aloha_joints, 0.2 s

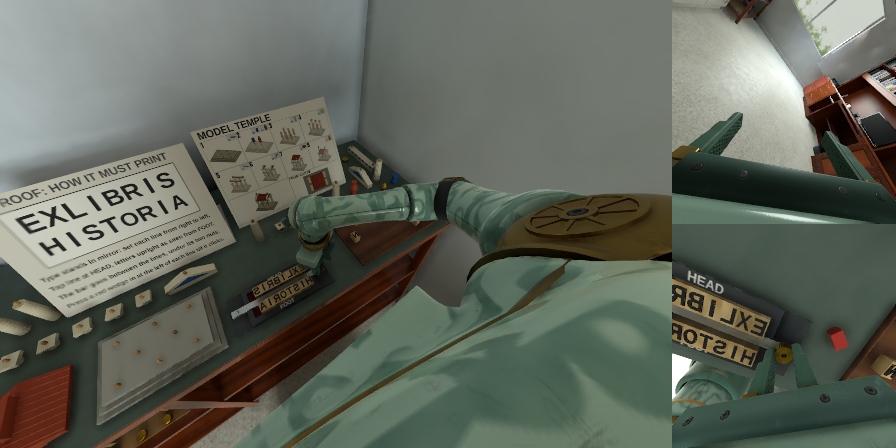R joints 48 43 -67 113 91 -111 68, 383 -191 833, -1 0 -100, 51 -86 -1, 23. L joints -8 -1 17 53 13 -133 66, -32 376 626, -91 34 -25, 11 75 65, 110. Torso joints 351. Base. Head -38 51. Camera 121 -47 1381, 49 -39 -78, -62 -79 0
[-0.140, -0.010, 0.289, 0.917, 0.229, -2.321, 1.152, 1.00, 0.835, 0.756, -1.175, 1.977, 1.582, -1.937, 1.190, 0.21, 0.351, 0.000, 0.000, 0.000, -0.663, 0.893]

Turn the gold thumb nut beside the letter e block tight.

[-0.141, -0.010, 0.289, 0.918, 0.229, -2.322, 1.152, 1.00, 0.834, 0.750, -1.171, 1.976, 1.587, -1.956, 1.724, 0.00, 0.351, 0.000, 0.000, 0.000, -0.662, 0.893]
